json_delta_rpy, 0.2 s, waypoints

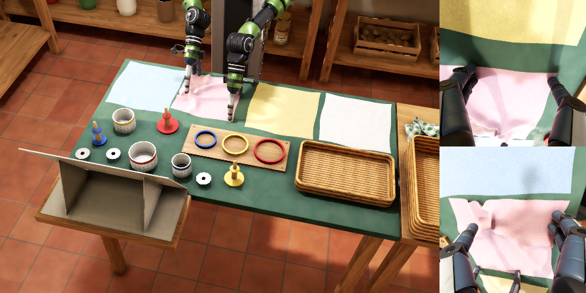R 383 -92 29, 19 0 -98, -98 0 -19, 121, tips 0 -69 145, 12 71 145, -12 68 146. L 457 91 16, 0 0 -100, 100 0 0, 120, tips 0 69 145, 12 -68 147, -12 -68 147. Base. Camera 1642 294 1187, -63 -13 -76, -23 97 1

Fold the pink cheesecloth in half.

{"right": {"position": {"x": -0.1, "y": -0.2, "z": 1.0}, "rotation": {"roll": 0.0, "pitch": -0.1, "yaw": 0.0}, "grip": 0.85, "thumb": {"thumb_x": 0.0, "thumb_y": 9.0, "thumb_z": 0.0}, "index": {"index_x": 0.0, "index_y": -11.2, "index_z": 1.1}, "middle": {"middle_x": 0.0, "middle_y": -8.5, "middle_z": 0.0}}, "left": {"position": {"x": -0.2, "y": -0.4, "z": 1.2}, "grip": 0.88, "thumb": {"thumb_x": 0.0, "thumb_y": -5.5, "thumb_z": 0.0}, "index": {"index_x": 0.0, "index_y": 4.5, "index_z": 0.0}, "middle": {"middle_x": 0.0, "middle_y": 4.5, "middle_z": 0.0}}, "base": {"forward": 0.1, "left": 0.0, "turn_left": 0.0}}
